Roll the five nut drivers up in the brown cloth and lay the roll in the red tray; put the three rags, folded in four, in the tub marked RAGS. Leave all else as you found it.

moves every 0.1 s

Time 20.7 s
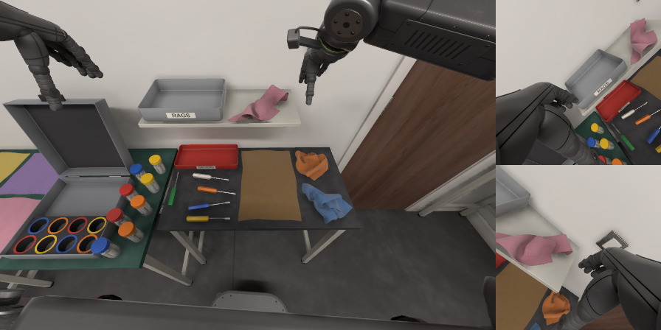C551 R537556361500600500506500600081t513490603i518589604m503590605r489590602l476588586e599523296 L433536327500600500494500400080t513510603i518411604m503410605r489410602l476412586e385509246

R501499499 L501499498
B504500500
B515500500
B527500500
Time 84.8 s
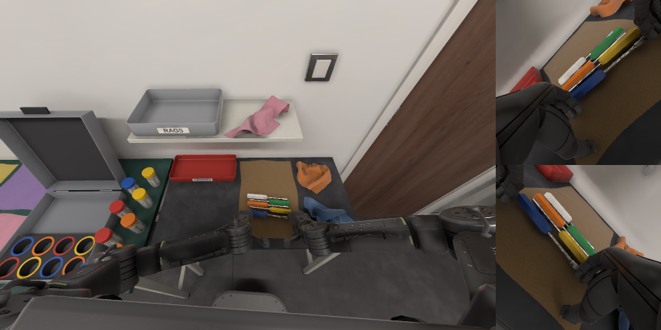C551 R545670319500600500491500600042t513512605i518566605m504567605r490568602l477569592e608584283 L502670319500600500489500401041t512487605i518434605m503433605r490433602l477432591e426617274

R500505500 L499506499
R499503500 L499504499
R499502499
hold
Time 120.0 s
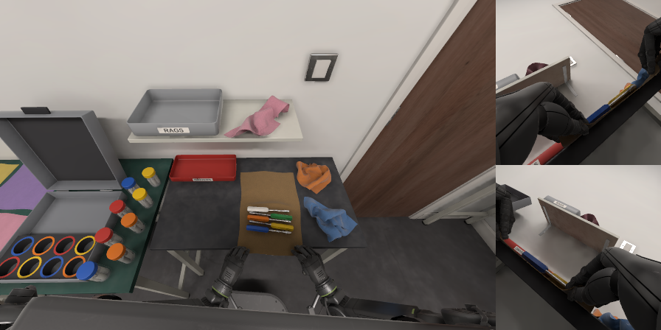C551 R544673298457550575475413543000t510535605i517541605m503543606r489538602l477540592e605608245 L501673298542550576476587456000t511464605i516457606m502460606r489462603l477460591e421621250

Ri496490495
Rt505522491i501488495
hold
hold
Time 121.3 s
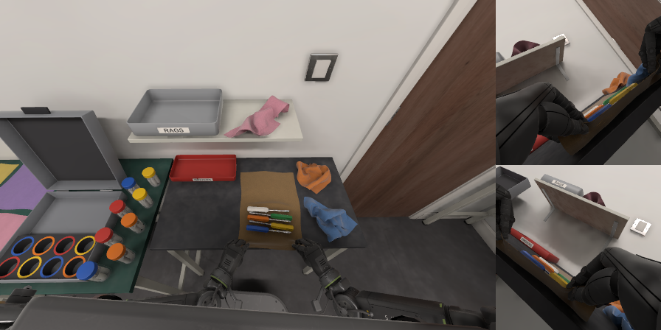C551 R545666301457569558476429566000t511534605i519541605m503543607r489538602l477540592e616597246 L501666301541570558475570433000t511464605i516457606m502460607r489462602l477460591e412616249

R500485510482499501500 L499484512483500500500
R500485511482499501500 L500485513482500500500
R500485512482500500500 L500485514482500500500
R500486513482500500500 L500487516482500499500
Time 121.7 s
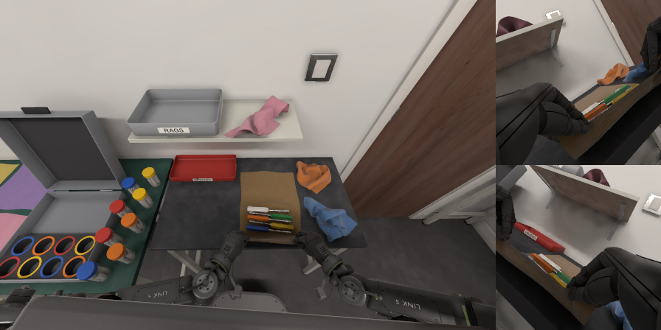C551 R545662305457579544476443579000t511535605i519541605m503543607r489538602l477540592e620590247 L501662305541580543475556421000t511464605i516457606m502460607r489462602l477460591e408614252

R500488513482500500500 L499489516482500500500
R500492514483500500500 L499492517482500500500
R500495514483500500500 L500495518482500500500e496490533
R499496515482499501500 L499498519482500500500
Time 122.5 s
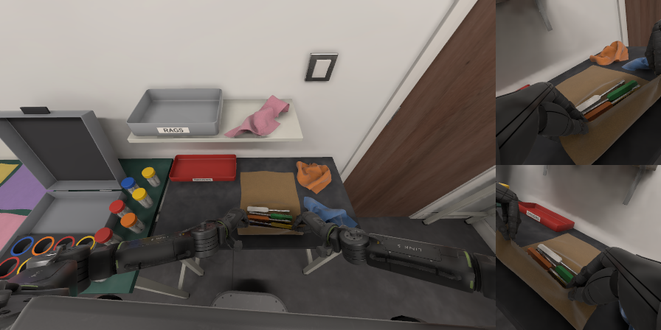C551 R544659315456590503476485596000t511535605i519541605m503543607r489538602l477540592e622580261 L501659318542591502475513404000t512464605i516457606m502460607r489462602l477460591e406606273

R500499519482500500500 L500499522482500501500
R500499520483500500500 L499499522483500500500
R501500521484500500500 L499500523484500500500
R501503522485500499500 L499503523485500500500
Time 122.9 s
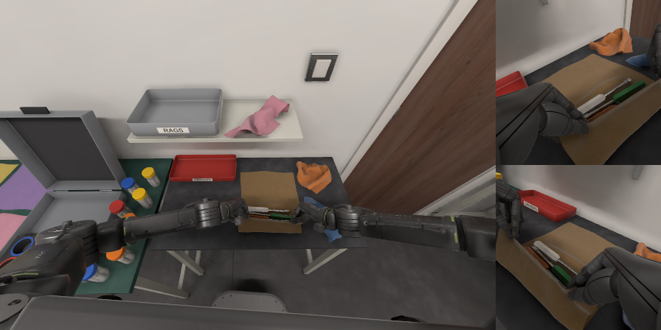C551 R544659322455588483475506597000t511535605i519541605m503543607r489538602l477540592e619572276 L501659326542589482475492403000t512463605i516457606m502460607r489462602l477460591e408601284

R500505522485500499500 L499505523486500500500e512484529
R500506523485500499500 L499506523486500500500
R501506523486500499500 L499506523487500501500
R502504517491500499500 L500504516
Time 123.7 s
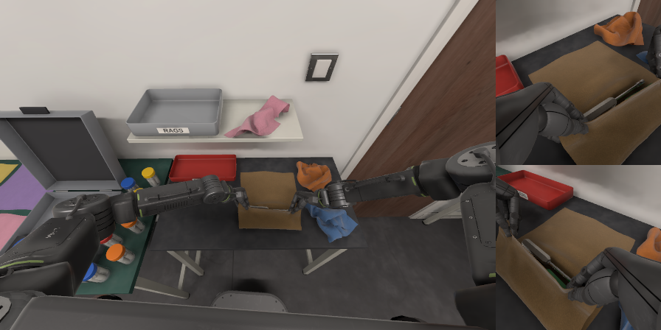C551 R545662332456582465475527593000t511535605i519541605m503543607r489538602l477540592e603559298 L501662336541583464475472407000t512463605i516457606m502460607r489462602l477460591e414595295

hold
L500500500
hold
hold
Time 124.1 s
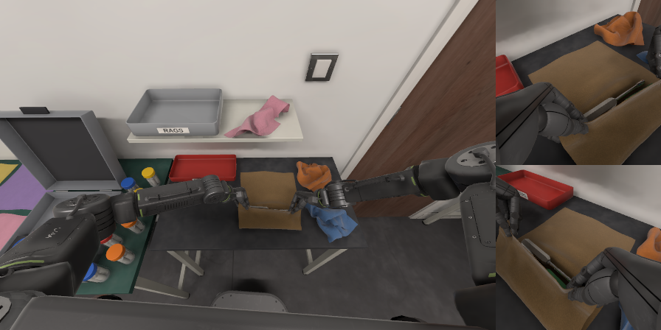C551 R545662332456582464475527593000t511535605i519541605m503543607r489538602l477540592e603559298 L501662336541583464475472407000t512463605i516457606m502460607r489462602l477460591e414595295

hold
hold
hold
hold
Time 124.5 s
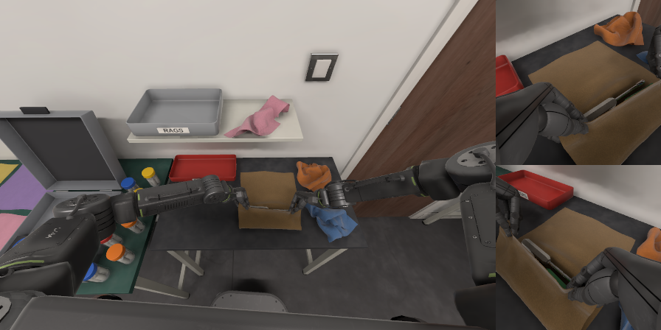C551 R545662332456582464475527593000t511535605i519541605m503543607r489538602l477540592e603559298 L501662336541583464475472407000t512463605i516457606m502460607r489462602l477460591e414595295

hold
hold
hold
hold
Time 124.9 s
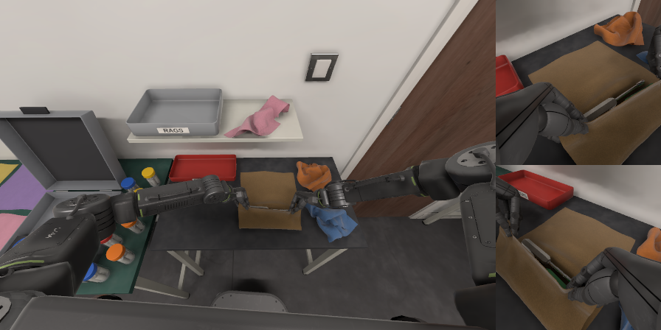C551 R545662332456582464475527593000t511535605i519541605m503543607r489538602l477540592e603559298 L501662336541583464475472407000t512463605i516457606m502460607r489462602l477460591e414595295

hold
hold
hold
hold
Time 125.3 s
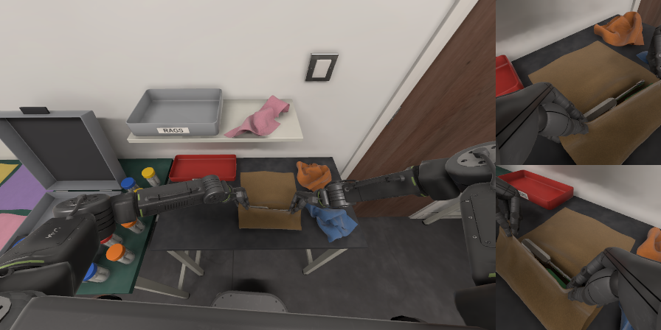C551 R545662332456582464475527593000t511535605i519541605m503543607r489538602l477540592e603559298 L501662336541583464475472407000t512463605i516457606m502460607r489462602l477460591e414595295

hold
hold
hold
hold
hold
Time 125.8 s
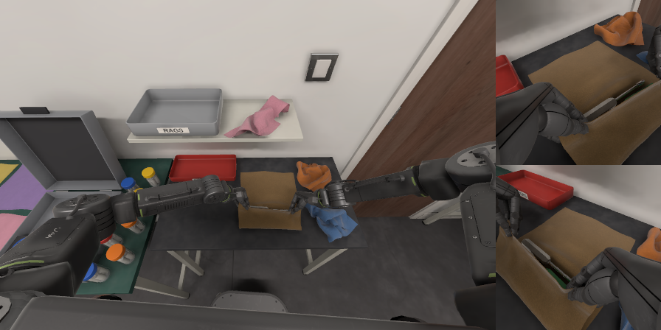C551 R545662332456582464475527593000t511535605i519541605m503543607r489538602l477540592e603559298 L501662336541583464475472407000t512463605i516457606m502460607r489462602l477460591e414595295

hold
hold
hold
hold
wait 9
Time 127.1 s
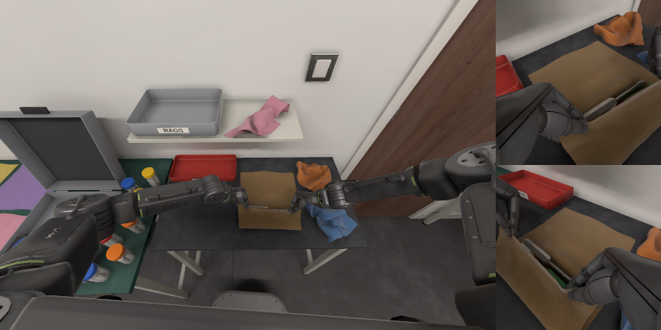C551 R545662332456582464475527593000t511535605i519541605m503543607r489538602l477540592e603559298 L501662336541583464475472407000t512463605i516457606m502460607r489462602l477460591e414595295

R500500505499500500500e493500505 L499500504499500500500
R500501510498500500500e489500508 L499501509498500500500
R500502514496500500500e485501511 L499502513497500500500
R500503515496500500500e487502509 L500503514497500500500
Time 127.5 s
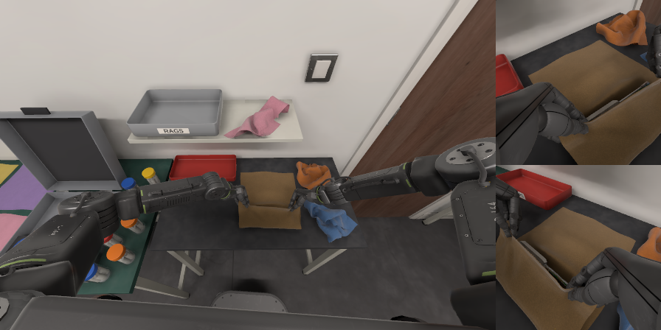C551 R545663335455581463475529592000t511535605i519541605m503543607r489538602l477540592e600559300 L501663339541583462475470408000t512463605i516457606m502460607r489462602l477460591e416595296

R500503515497500500500 L500503514497500500500
R501502515497500499500 L500502513497500500500
R500502514497500499500 L500502513497500500500
R500502515497501500500 L500502513497500500500
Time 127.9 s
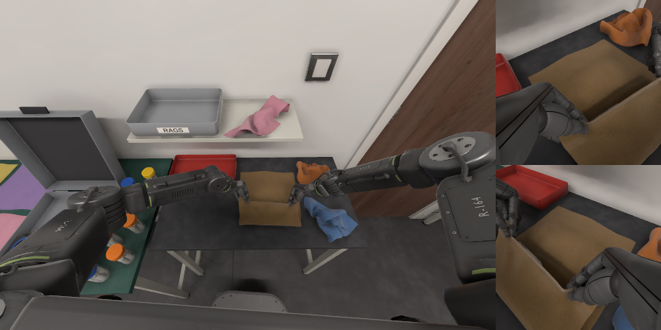C551 R545663341456580458475534591000t511535605i519541605m503543607r489538602l477540592e595559303 L501663344542581458475466410000t512463605i516457606m502460607r489462602l477460591e419594299

R500502515497501500500 L499502514497500501500
R500502516497500500500 L500502514497500501500
R500502516 L500502515
R500502517498500500500 L500502515498500500500
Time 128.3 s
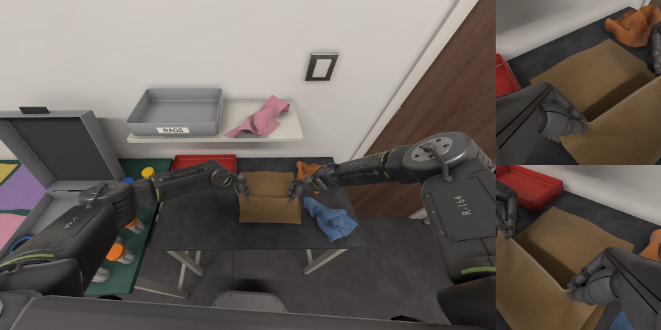C551 R545664347456578456475537590000t511535605i519541605m503543607r489538602l477540592e590562305 L501664350541579455475462411000t512463605i516457606m502460607r489462602l477460591e424593301

R500503516498500500500 L499502514498500500500
R500503514498500500500 L500503512498500500500
R500503512498500499500 L500504510498499500500
R500504509 L500505507
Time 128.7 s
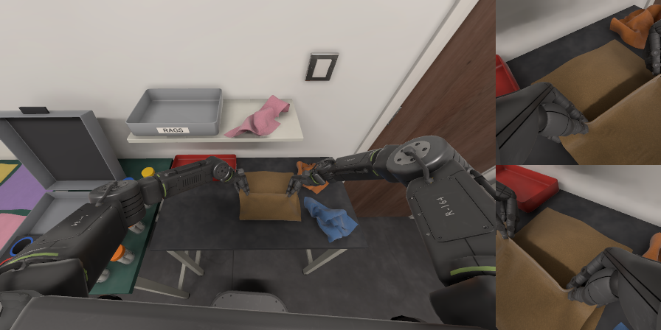C551 R545666352456576453475540588000t511535605i519541605m503543607r489538602l477540592e585565307 L501666354541578453475459412000t512463605i516457606m502460607r489462602l477460591e429594303

R500506506e495516498 L499506505
R500507504 L499507503
R500506502
L500502500
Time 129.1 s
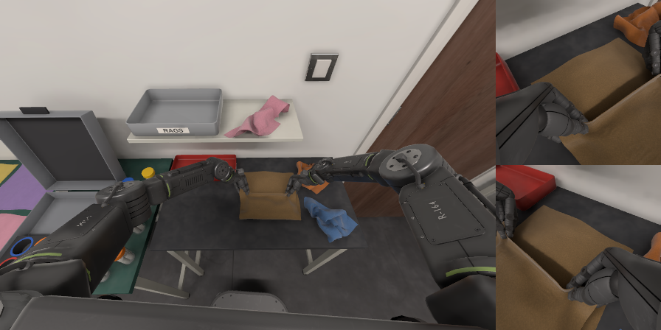C551 R545668354456576453475540588000t511535605i519541605m503543607r489538602l477540592e584570306 L501668355542578453476459412000t512463605i516457606m502460607r489462602l477460591e432595303

hold
hold
hold
hold
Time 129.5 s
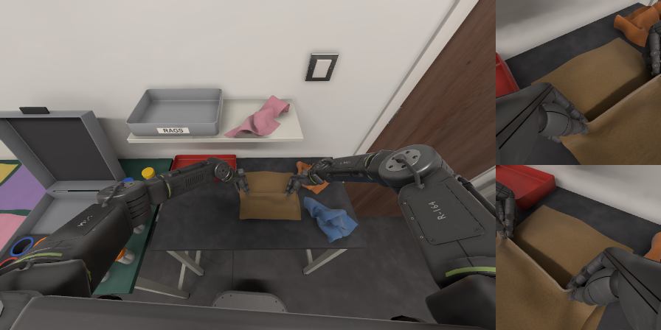C551 R545668354456577453476540588000t511535605i519541605m503543607r489538602l477540592e584570306 L501668356541578453476459412000t512463605i516457606m502460607r489462602l477460591e432595303

Rt503519492i497491496m500494496r500501500l499501500 Lt503482492i500512495m502505496r500498500l499499501
Rt502507497i498500499m500501498r500508501l498507500 Lt502494497i501503498m501497498r500493500l498495501
Rt502494499i500510500m500510499r500511501l499512500 Lt501508499i502493500m500491498r499486500l499488501
Rt502489500i500512500m501511500r500511500l500513500 Lt501513500i502489500m500486500r499485500l500487500
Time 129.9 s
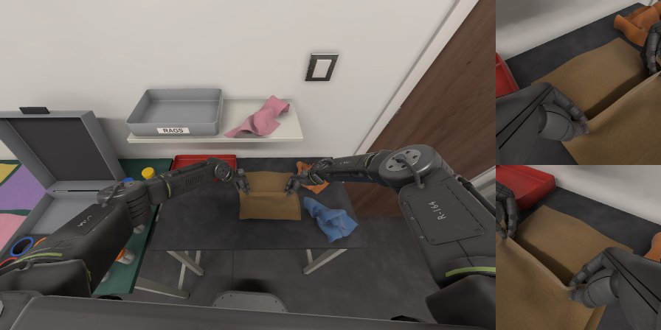C551 R545668354456577453476540588001t512534604i518546605m503548605r489546603l476548592e583570306 L501668356541578453476459412000t512466604i517453606m502455605r489453602l476453592e432595303

Rt502487500i500512500m501510500r501507499 Lt501514500i501489500m501487500r500490500
Rt500491500i499507500m500504500r500507500l500506500 Lt500509500i500493499m501493500r501495500l501495499
Rt500497500i500502500r500505500l501504500 Lt500503500i500498500r501498500l501496500
hold
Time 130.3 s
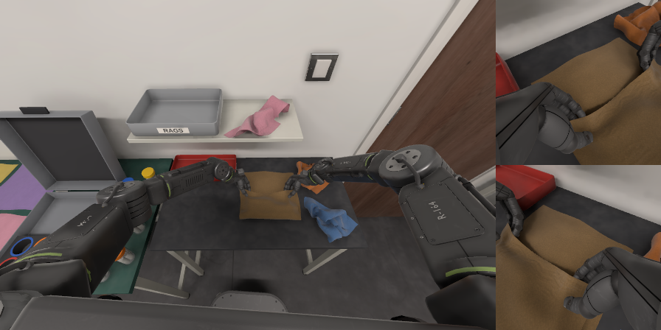C551 R545668354456577453475540588019t513523604i518555605m503555606r489554602l476556592e584570306 L501668356541578453476459412019t513477604i518444605m503445605r489446602l477445592e432595303

Li500501500l500498500
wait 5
L501499498
hold
hold
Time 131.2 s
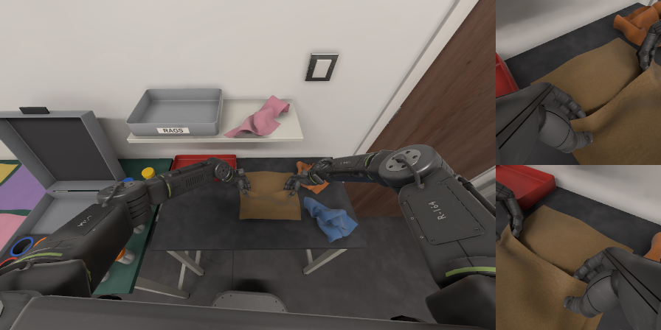C551 R545668354456577453475540588019t513524605i518555605m503555606r489555602l477557592e584570306 L502668355541578453476459412018t513476605i518446605m503445605r490445602l477443592e432595303

hold
R501499504 L498498505
R501498510 L498498511
R502497512 L498497513
R502496510e494510499 L499496511
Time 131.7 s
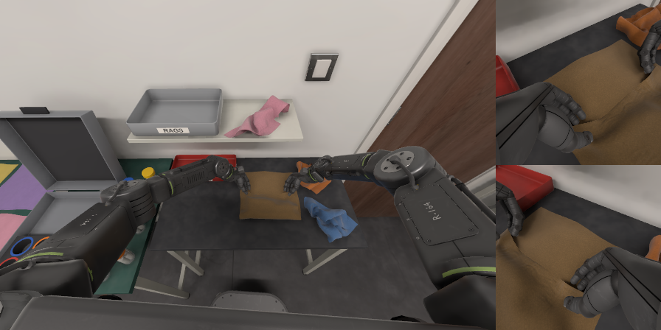C551 R545668357456577453475540588019t513524605i518555605m503555606r489555602l477557592e581572307 L501668359541578452476459412018t513476605i518446605m503445605r490445602l477443592e435595304

R503493506e500505499 L500493506
R503490503e504499499 L501490501
R503483500e509490500 L503483496e492491505
R503477499t500498500i500502500m500502500r500503500l500502500 L504477493t500503500i500497500m500497500r500497500l500497500
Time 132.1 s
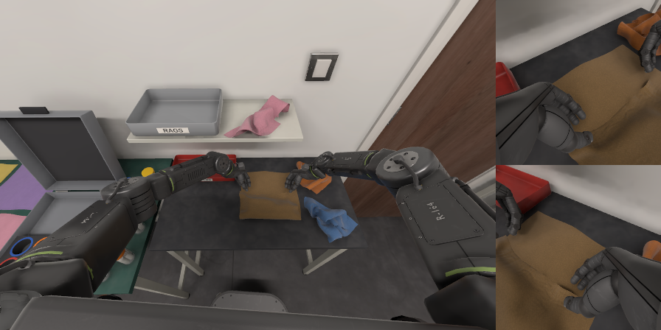C551 R546665359456577453476540588019t513524605i518555605m503555606r489555602l477557592e583571306 L502665360541578453476459412018t513476605i518446605m503445605r490445602l477443592e434593305

R500482497503501500500t500497500i500503500m500503500l500503500 L504480491502500501500
R497492495506501499500t500498500i500502500m500502500r500502500l500502500 L503489489505500503500
R495498493508501499500t500495500i500505500m500505500r500504500l500504500 L503495488506500504500t500504500i500496500m500496500r500496500l500496500
R495500493508501498500t500498500i500502500m500502500r500502500l500502500 L504497488507499504500t500502500i500498500m500498500r500498500l500498500
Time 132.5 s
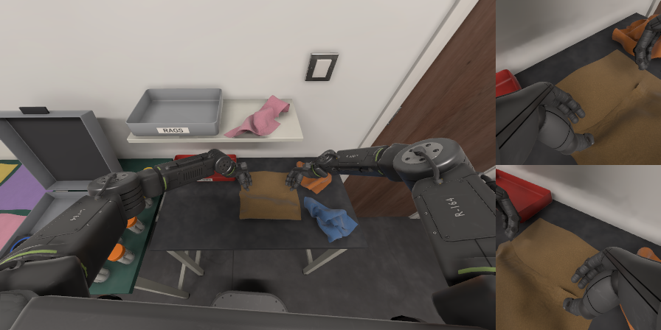C551 R546661358456580458477535591024t513521605i518558605m503558606r489558602l477560592e588565306 L503660357539581457477463410025t513479605i518442605m503442605r490442602l477440592e429590306

R494500492508501498500t500493500i500506500m500506500r500506500l500506500 L504497488507499504500t500506500i500494500m500494500r500494500l500494500
R494500491508501497500t500498500i500501500m500501500r500502500l500502500 L503497488507499504500t500502500i500498500m500498500r500498500l500498500
R494500491508501497500t500493500i500506500m500506500r500506500l500506499 L503498488507500504500t500507500i500493500m500494500r500493500l500493500
R495499491508501497500t500499500i500501500m500501500r500501500l500501499 L503498488507499504500t500502500i500498500m500499500r500498500l500498500
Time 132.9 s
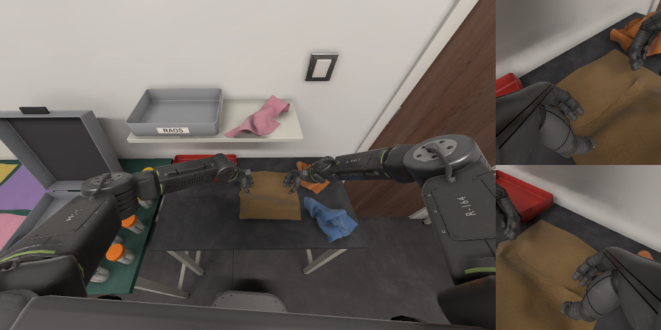C551 R544661356459585467479526594034t513516605i518562605m503562606r489563602l477565592e591562305 L504660354535587465480470407034t512484605i518437605m503437605r489437602l477435592e426589305

R495499490508501497500t500494500i500507500m500507500r500507500l500506500 L503498488507499504500t500507500i500493500m500494500r500493500l501495500
R495499489508501496500t500499500i500501500m500501500r500502500l500501500 L504498488506499503500t500502500i500499500m500498500r500499500l500499500e498500499
R495499488507501496500t500493500i500506500m500506500r500507500l500506500 L504499487506500504500t500507500i500494500m500493500r500494500l500494500
R495498488507501495500t500498500i500501500m500501500r500501500l500501500 L504499488507500504500t500502500i500499500m500498500r500499500l500498500
